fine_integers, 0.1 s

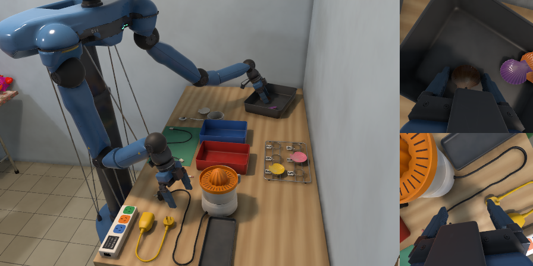R 498 -202 881, 34 0 -94, 0 -100 0, 94. L 455 751 823, 44 17 -88, 35 -94 0, 78. Base. Camera 1042 -854 1700, -47 69 -55, 85 52 -7
49795,-20235,88051,30916,7,5447,9400,45459,75123,82270,-29166,-5296,-7293,7751,0,0,0

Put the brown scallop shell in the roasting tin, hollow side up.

49788,-20229,88058,30919,7,5449,9400,45474,75132,83130,-29165,-5296,-7295,7751,-7,16,2
